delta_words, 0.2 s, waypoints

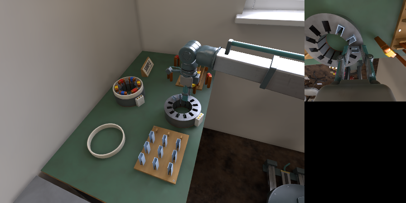R 118 549 578, 0 100 0, 46 0 89, 32. Base. Camera 620, -6 70 71, 100 9 0

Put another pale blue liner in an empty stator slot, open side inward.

R left 70 up 30 near 80 B500500500
